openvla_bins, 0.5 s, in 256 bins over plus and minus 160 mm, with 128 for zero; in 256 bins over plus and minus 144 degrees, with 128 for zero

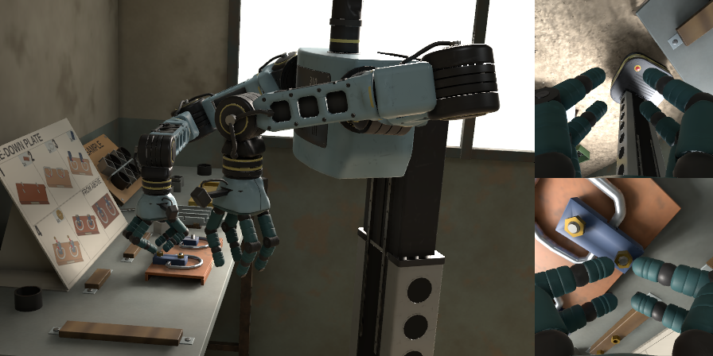R -234 158 1446, -5 97 24, -85 9 -52, 13, tips 19 -15 109, 19 14 109, -19 14 109, -19 -14 109. L -42 125 1048, -4 97 23, -70 -19 69, 33, tips 19 25 131, 19 -25 131, -19 -25 131, -19 25 131. Base. Camera 546, 4 -97 -24

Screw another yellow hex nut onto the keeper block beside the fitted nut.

124 132 113 131 73 114 30 128 128 128 128 128 128 128 128 128 128 128 128 128 128 128 128 128 128 76 128 128 128 128 128 128 128 128 128 128 128 128 128 128 128
